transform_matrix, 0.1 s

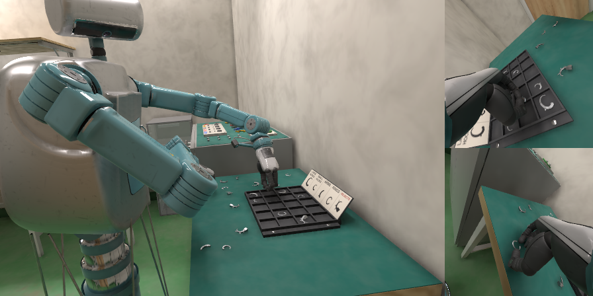R 329 97 -4, 0 0 -100, 80 60 0, 8, tips 18 30 107, 18 64 107, 7 43 74. L 532 8 30, -1 0 -100, -17 99 0, 0, tips 18 -39 106, 20 -52 108, 6 -44 66. Base. Camera 338 -770 372, 7 97 -23, 99 -9 -8
right matrix: -0.604 0.797 -0.004 0.329 0.797 0.604 0.000 0.097 0.002 -0.003 -1.000 -0.004; gripper: 0.008; thumb: 0.018 0.030 0.107; index: 0.018 0.064 0.107; middle: 0.007 0.043 0.074
left matrix: -0.986 -0.169 -0.006 0.532 -0.169 0.986 0.000 0.008 0.006 0.001 -1.000 0.030; gripper: 0.000; thumb: 0.018 -0.039 0.106; index: 0.020 -0.052 0.108; middle: 0.006 -0.044 0.066
base: 0.000 0.000 0.000

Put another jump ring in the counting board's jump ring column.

right matrix: -0.604 0.797 -0.003 0.330 0.797 0.604 -0.001 0.097 0.001 -0.003 -1.000 -0.006; gripper: 0.009; thumb: 0.018 0.029 0.107; index: 0.017 0.064 0.107; middle: 0.006 0.043 0.073
left matrix: -0.969 -0.245 -0.001 0.542 -0.245 0.969 0.007 -0.019 -0.001 0.007 -1.000 0.022; thumb: 0.017 -0.041 0.105; index: 0.019 -0.050 0.106; middle: 0.006 -0.044 0.067
